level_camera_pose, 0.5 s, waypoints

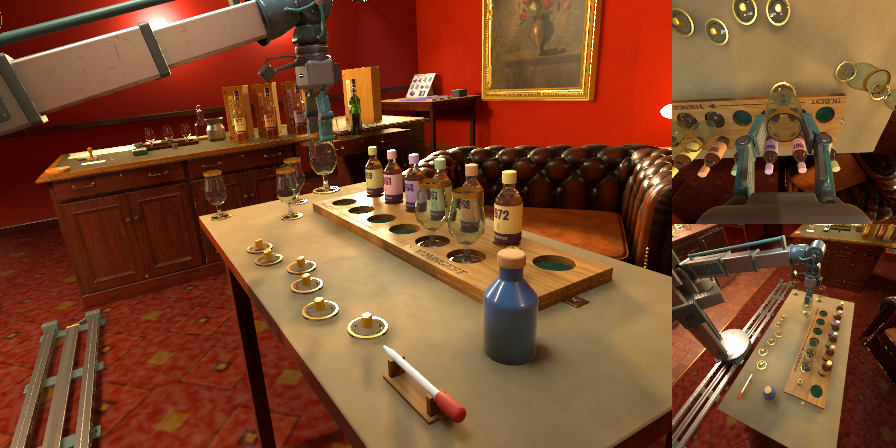R -41 97 879, -1 100 2, -44 -2 90, 45. Base. Camera 309, -3 31 95, 100 9 0
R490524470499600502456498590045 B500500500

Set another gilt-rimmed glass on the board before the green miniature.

R519529455500600501456499590036
